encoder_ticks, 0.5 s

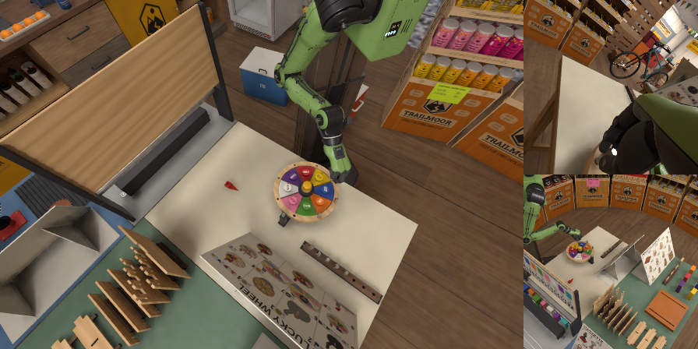R joints -31 11 135 -61 5, 331 -198 77, 11 -10 -99, 99 5 11, 3, tips 15 37 124, 24 54 125, 6 56 126, -10 43 56. Torso joints 829. Base. Camera 630 -526 849, -46 9 -89, 31 95 -6
1700,2169,3587,1351,2101,3,15,37,124,24,54,125,6,56,126,-10,43,56,829,0,0,2048

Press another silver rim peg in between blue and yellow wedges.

1698,2162,3581,1358,2095,0,15,50,120,23,49,123,6,49,122,-10,43,57,829,0,0,2048
